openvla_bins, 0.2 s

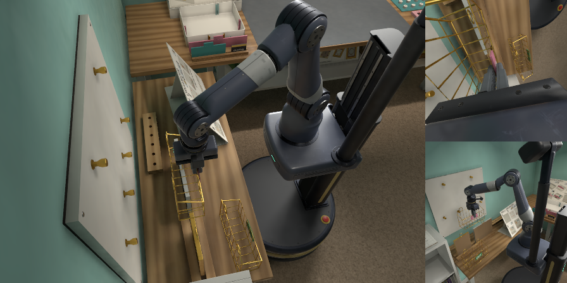R -45 78 909, 1 58 82, 98 -17 11, 6. Base. Camera 1136, 0 -58 -81

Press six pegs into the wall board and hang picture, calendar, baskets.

109 154 111 128 128 128 0 128 128 128
